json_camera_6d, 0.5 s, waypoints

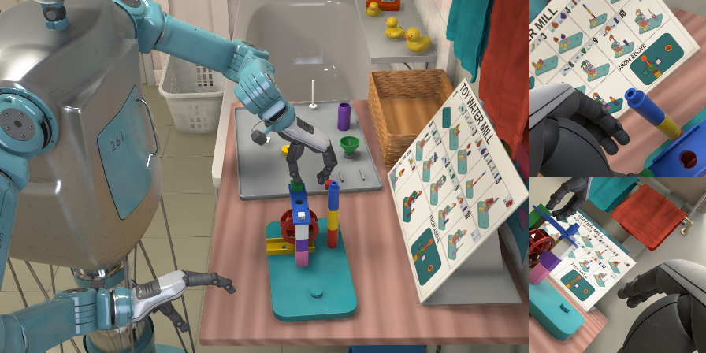R -107 230 1103, 67 47 58, 69 -69 -24, 96, tips 15 -12 123, 21 106 124, 4 106 125. L 93 1 1280, 1 81 59, -100 4 -3, 33, tips 15 -22 125, 21 -70 126, 4 -70 125. Base. Camera 930, -4 -81 -59
{"right": {"position": [-0.107, 0.230, 1.103], "rotation": [-0.285, -0.555, 0.782, 0.687, -0.687, -0.237], "gripper": 0.096, "thumb": [0.015, -0.012, 0.123], "index": [0.021, 0.106, 0.124], "middle": [0.004, 0.106, 0.125]}, "left": {"position": [0.093, 0.001, 1.280], "rotation": [0.046, 0.590, -0.806, -0.999, 0.035, -0.031], "gripper": 0.033, "thumb": [0.015, -0.022, 0.125], "index": [0.021, -0.070, 0.126], "middle": [0.004, -0.070, 0.125]}, "base": [0.000, 0.000, 0.000]}

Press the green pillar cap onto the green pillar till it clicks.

{"right": {"position": [-0.107, 0.230, 1.103], "rotation": [-0.285, -0.555, 0.782, 0.687, -0.687, -0.236], "gripper": 0.096, "thumb": [0.015, -0.012, 0.123], "index": [0.021, 0.106, 0.124], "middle": [0.004, 0.106, 0.125]}, "left": {"position": [0.085, -0.029, 1.290], "rotation": [0.032, 0.592, -0.805, -0.999, 0.028, -0.019], "gripper": 0.034, "thumb": [0.016, -0.022, 0.124], "index": [0.021, -0.071, 0.126], "middle": [0.004, -0.071, 0.125]}, "base": [0.000, 0.000, 0.000]}
